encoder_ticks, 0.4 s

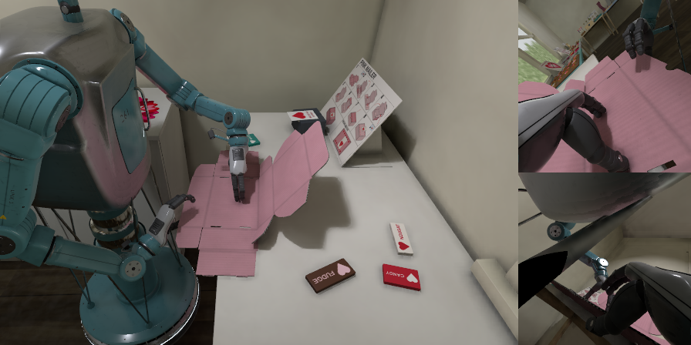R joints -26 8 -8 88 139 -64 -144, 259 -68 764, 59 71 -38, 24 29 93, 56, tips 15 11 124, 21 82 125, 4 82 125. L joints 37 23 -52 95 59 -66 -39, 411 27 766, 1 -1 -100, -9 100 -2, 85, tips 15 4 124, 21 -97 126, 4 -96 125. Torso joints 296. Base. Camera 418 -768 1446, 6 79 -61, 100 -6 2
1757,2143,1954,3046,3625,1319,406,56,15,11,124,21,82,125,4,82,125,2465,2308,1459,3134,2720,1303,1603,85,15,4,124,21,-97,126,4,-96,125,296,0,0,2048

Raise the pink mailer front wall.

1712,2171,1943,3196,3578,1441,490,56,15,11,124,21,82,125,4,82,125,2462,2305,1455,3117,2717,1307,1594,88,14,4,124,21,-98,126,2,-104,126,295,0,0,2048
